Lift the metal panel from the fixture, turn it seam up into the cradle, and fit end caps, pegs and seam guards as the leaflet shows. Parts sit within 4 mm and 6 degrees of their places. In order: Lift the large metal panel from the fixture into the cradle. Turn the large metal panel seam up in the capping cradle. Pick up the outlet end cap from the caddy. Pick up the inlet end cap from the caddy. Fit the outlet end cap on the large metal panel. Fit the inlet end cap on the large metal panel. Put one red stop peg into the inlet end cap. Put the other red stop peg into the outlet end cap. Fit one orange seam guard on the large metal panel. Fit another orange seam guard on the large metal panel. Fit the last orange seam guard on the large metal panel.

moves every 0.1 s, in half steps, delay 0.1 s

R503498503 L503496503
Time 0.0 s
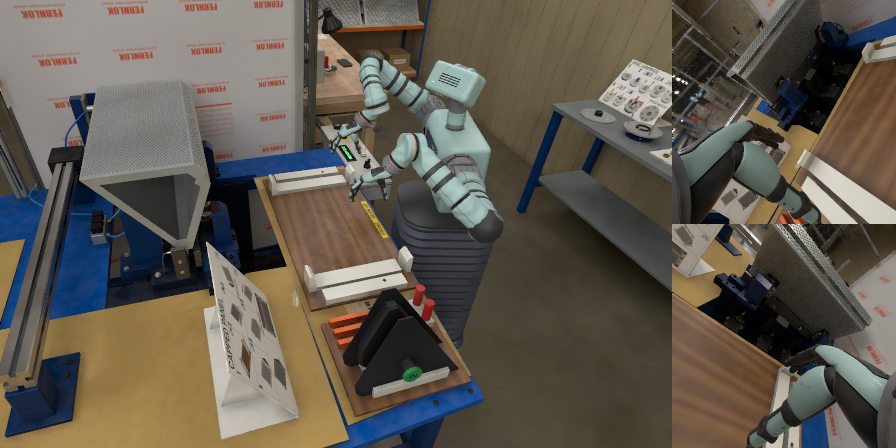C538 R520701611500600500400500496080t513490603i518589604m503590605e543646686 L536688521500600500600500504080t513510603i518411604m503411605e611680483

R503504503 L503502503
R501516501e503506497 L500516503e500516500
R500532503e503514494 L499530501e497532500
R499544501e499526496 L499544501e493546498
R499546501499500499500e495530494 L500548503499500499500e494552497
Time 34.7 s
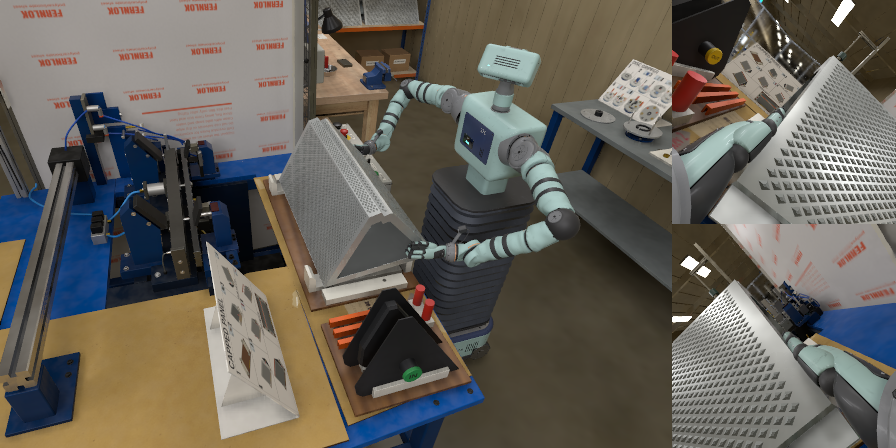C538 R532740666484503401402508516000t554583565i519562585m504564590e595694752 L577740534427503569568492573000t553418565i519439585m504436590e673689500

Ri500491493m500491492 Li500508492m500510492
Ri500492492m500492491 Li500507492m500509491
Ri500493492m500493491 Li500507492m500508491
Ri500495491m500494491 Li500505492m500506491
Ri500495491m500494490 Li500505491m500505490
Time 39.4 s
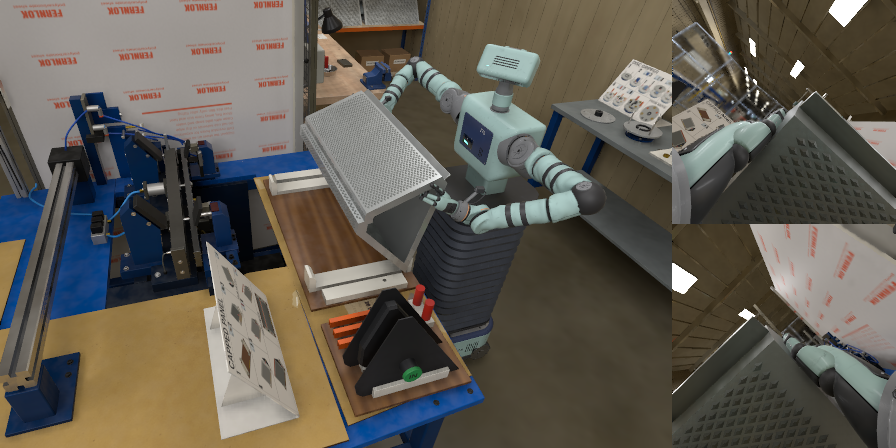C538 R532685666486483402406471518000t552582566i518556579m504551579e600670755 L577685533430483569563529572000t552418566i518445579m504449580e683667501

R503490497 L501490504496500501500
hold
hold
Ri501499500
R508492500503500503500
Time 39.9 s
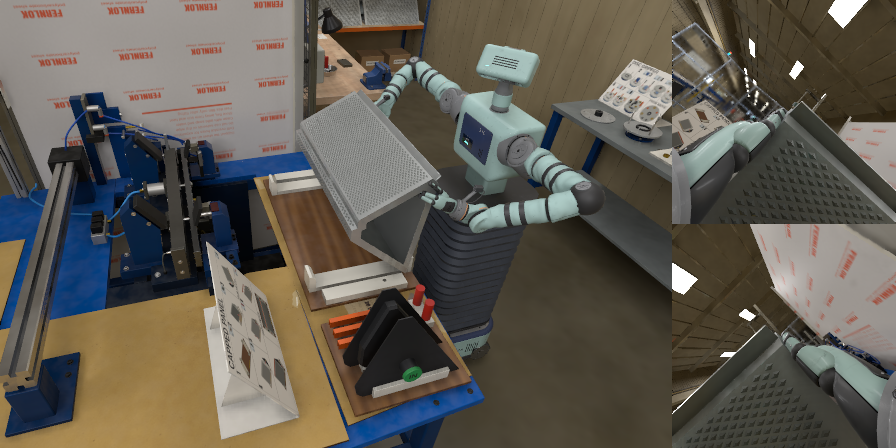C538 R531684665486483402406471518000t553581566i518554577m504549577e600670755 L576684532430483569563529572000t552418566i518447576m504451577e682666501

Li501500500
hold
R497494497 L496492504
R485494492 L482494498
R468496486 L465496491e469518493
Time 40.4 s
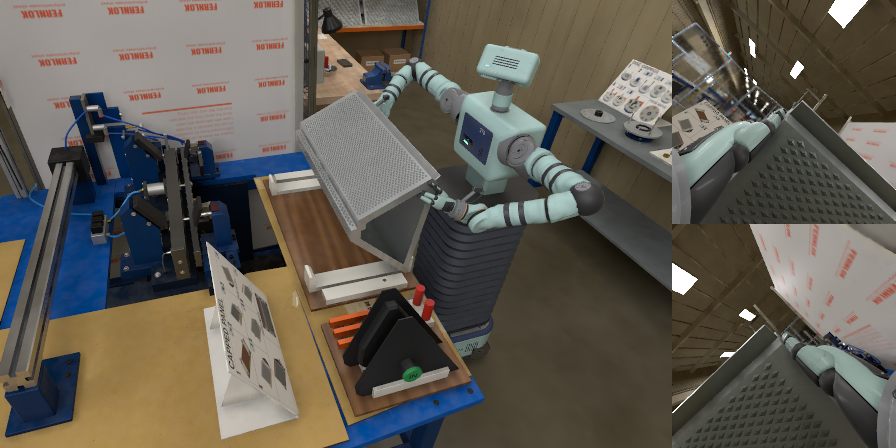C538 R529684665486483402406472518000t554581566i519554577m504549577e599671755 L575684532430483569563529572000t553418566i518447576m504451577e682667501

R453496481e463538483 L451496485e458522492
R444498480 L441498483
R443500479 L441500483
R442506478 L440506482
R439510477504502502500 L437510482496500498500
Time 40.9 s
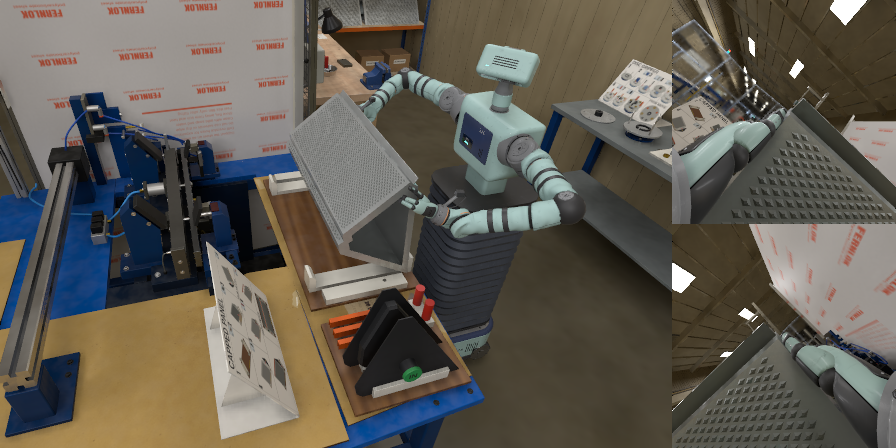C538 R514686660487483402406471518000t554581566i519554577m504549577e590681751 L559686527430483569564529571000t553418566i518447576m504451577e672674499

R437516476 L434514481497500497500
R437520476504502499500 L434518481497498497500
R439524477 L437522482497498497500
R442526478504502499500 L440526482499498496500
R451524479506502497500 L448524485499498496500
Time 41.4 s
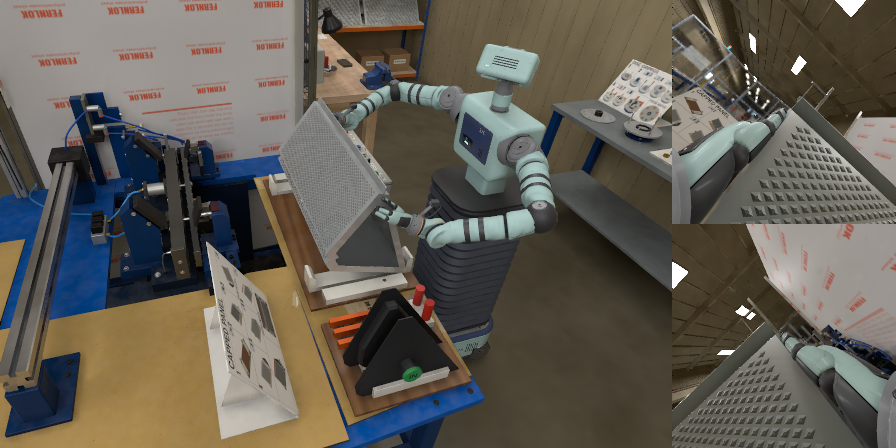C538 R495693654486484402405473517000t554581566i519554577m504549577e579692739 L540693520430484569565527571000t553419566i519447576m504451577e656684501

R463518483 L459518488499500496500
R472514487504502499500 L469514493
R481510491 L478510496497498497500
R483510491503502500500 L480510496497498497500
R482508489503500500500 L480510496m500500499
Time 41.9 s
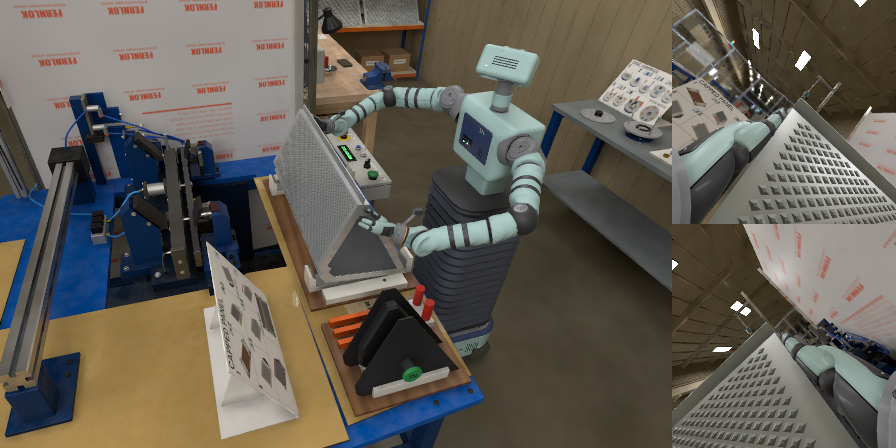C538 R485699650485486402404476518000t554581566i519554577m504548576e572695730 L530699517429486569565524572000t553418566i519447576m504452576e646689504

R481510491504500499500 L480512496499500499500
R483510491 L482510498497500497500
R492504494 L489506499
R502496496m500500499
hold
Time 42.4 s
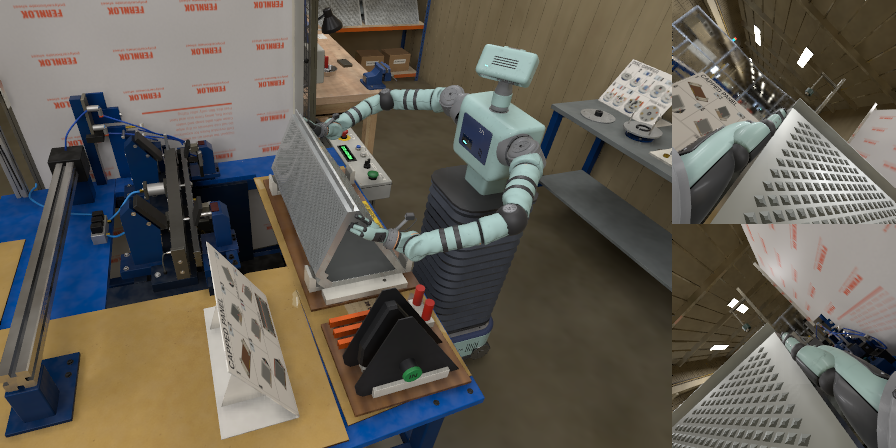C538 R479703648485487402404478517000t554581566i519554577m504548576e569696725 L525703515429487569566522572000t553419566i519447576m504453575e640691506

hold
hold
R506504503i500501501m500501502 L507504502i500500501m500499502
R507512510i500505505m500506509 L511514498i500495506m500493509
R505514520i500511509m500514515 L515514487499500501500i501490508m500482516
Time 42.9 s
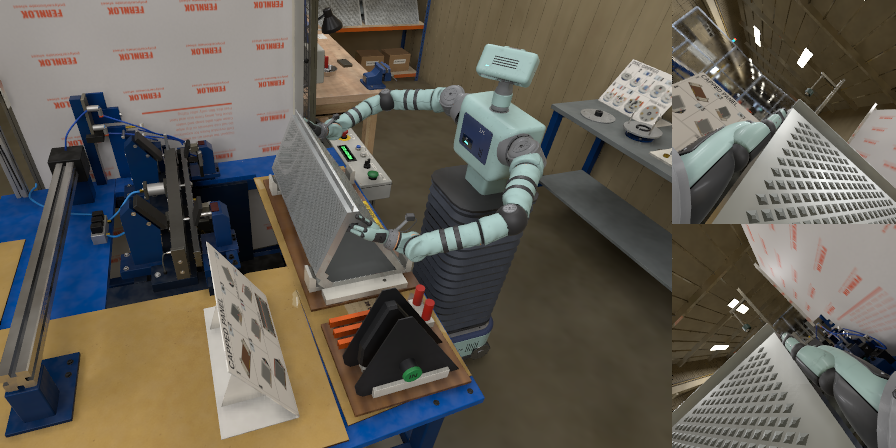C538 R480704649485487402404477517000t554580567i519554578m504548576e568697724 L525704515429487569566523572000t553419567i519447577m504452577e640691507

R500516530501500501500i501511507m500519514 L518514475i501488508m500481514
R496512537500500503500i501509505m500516509 L520512468499500501500i501490505m500485508
R495508542500500503500m500510504 L523508463500500503500i500494503m500492503
R499496552498500504500 L532498460498500504500
R506484557498500507500m500502500 L539486459497500506500i500499501
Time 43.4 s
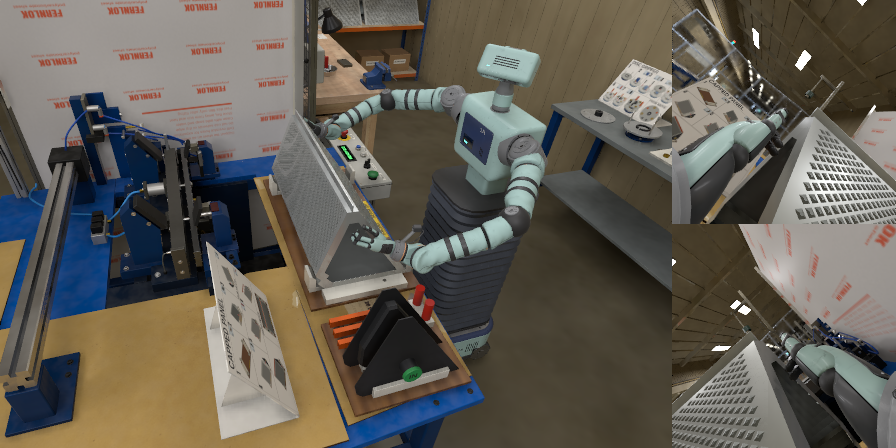C538 R479708659486487402405475517000t554580567i520567588m504570593e569697725 L531708507429486569565525572000t554419567i519433587m504430593e641693506

R510482550498500507500 L538482465498500507500e517488492
R511486539497500506500 L531484474498500507500
R506490522 L516490488
hold
hold
